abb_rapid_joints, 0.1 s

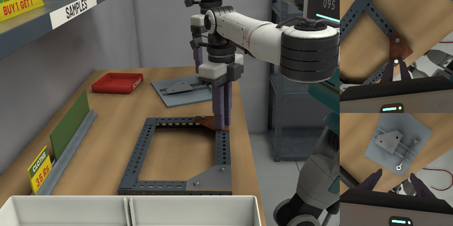R joints 114 73 -103 127 -79 94 116, 347 -304 109, 0 0 -100, -89 -46 0, 102. L joints 89 11 -88 96 -91 92 -147, 409 -12 49, 0 0 -100, -78 -63 0, 19. Torso joints 330. Base. Camera 677 832 478, -14 -90 -41, -98 19 -7
T_ROB_R: MoveAbsJ [113.5,72.8,-103.0,126.5,-78.8,93.7,116.0], vmax, fine, tool0;
T_ROB_R: g_MoveTo 102.0;
T_ROB_L: MoveAbsJ [89.2,11.5,-88.5,95.5,-90.8,91.6,-147.2], vmax, fine, tool0;
T_ROB_L: g_MoveTo 19.2;
Set_torso [330.4];
Set_base [0.0,0.0,0.0];

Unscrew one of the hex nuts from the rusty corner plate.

T_ROB_L: MoveAbsJ [89.1,11.5,-88.5,95.3,-90.8,91.6,-147.5], vmax, fine, tool0;
T_ROB_L: g_MoveTo 0.2;
